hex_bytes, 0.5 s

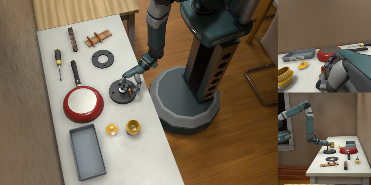R -28 1225 709, -8 62 -78, -100 -9 3, 13, tips 18 27 107, 18 67 108, 6 43 71. Base. Camera 1293, 1 87 50, 100 -2 0

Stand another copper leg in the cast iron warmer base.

69F96B4A071C5436A7E178008008008008008008007F9813800800800
